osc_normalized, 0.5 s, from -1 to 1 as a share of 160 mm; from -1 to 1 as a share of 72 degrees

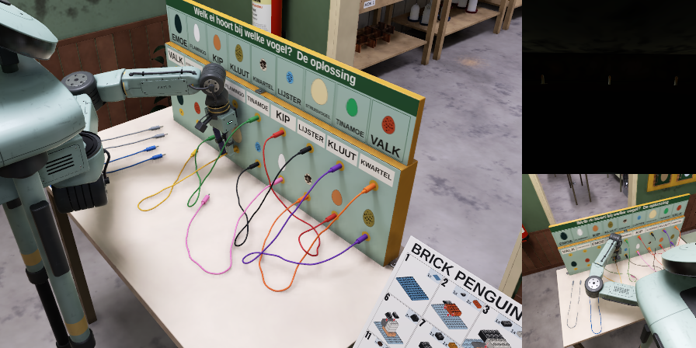R 712 105 72, 16 0 -99, 1 -100 0, 12. Base. Camera -58 -990 922, 52 63 -58, 77 -64 0

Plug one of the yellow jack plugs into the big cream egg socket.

[-0.042, 0.003, -0.003, 0.001, 0.011, 0.000, 1.00, 0.000, 0.000, 0.000]
